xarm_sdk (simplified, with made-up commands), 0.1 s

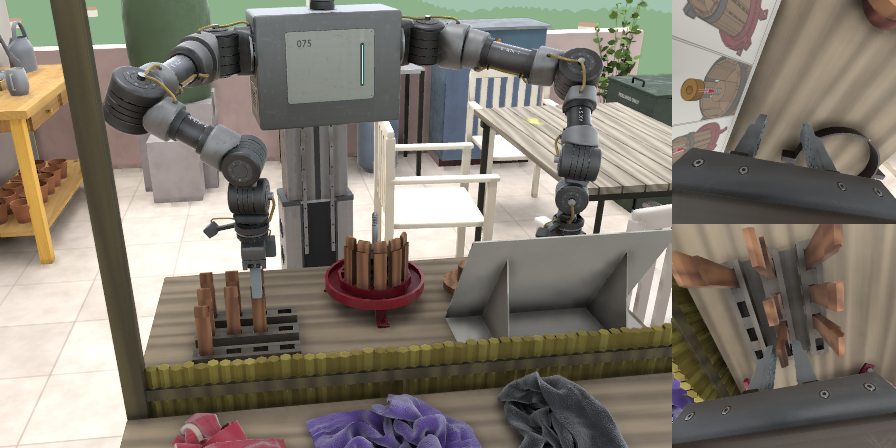R 469 -244 132, -1 1 -100, -99 11 1, 23. L 455 480 50, 0 0 -100, -99 -12 0, 48. Base. Camera 1662 -349 802, -89 21 -41, 23 97 -2
right.set_servo_cartesian([468.5, -244.0, 132.0, 179.6, 0.3, -96.4])
right.set_gripper_position(181)
left.set_servo_cartesian([454.9, 479.6, 50.3, -179.8, -0.1, -83.3])
left.set_gripper_position(372)
base.move(0.0, 0.0, 0.0)

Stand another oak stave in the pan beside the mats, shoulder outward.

right.set_servo_cartesian([468.5, -243.8, 132.2, 179.6, 0.4, -96.4])
right.set_gripper_position(23)
left.set_servo_cartesian([454.9, 479.7, 50.2, -179.8, -0.1, -83.3])
